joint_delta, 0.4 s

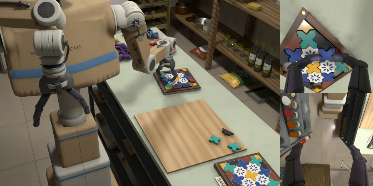R joints 130 -3 -110 72 -83 44 70, 401 -83 1239, 0 0 -100, 0 100 0, 126, tips 0 -74 146, 0 74 147. L joints -11 14 129 75 3 -93 -95, -216 587 825, 0 0 -100, -81 -58 0, 27, tips 0 23 130, 0 -20 131. Torso joints 632. Base. Camera 1169 -163 1843, -75 32 -58, 39 92 0

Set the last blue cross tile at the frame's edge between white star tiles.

L500499499510500491501509t500504500i500495500 B500500500
